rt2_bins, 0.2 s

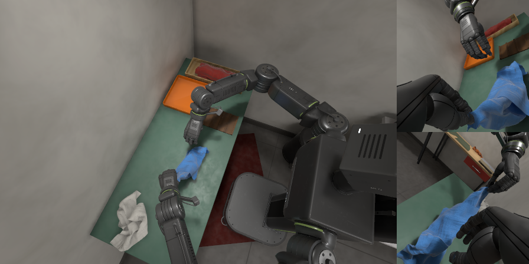R 509 -74 977, -1 0 -100, 2 100 0, 22, tips 13 24 104, 18 58 106, 2 58 106, -12 59 103, -24 61 93. L 522 127 1009, 7 -11 -99, -56 82 -13, 0, tips 13 -33 106, 17 -43 106, 7 -41 106, -11 -38 102, -23 -40 92. Base. Camera 383 213 1783, 15 -36 -92, -93 -36 -1

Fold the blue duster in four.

0 128 128 128 128 128 128 131 128 129 128 127 128 128 128 129 128 129 128 128 128 128 128 128 128 128 128 128 128 254 128 128 128 128 128 128 128 128 128 128 128 128 128 128 128 128 128 128
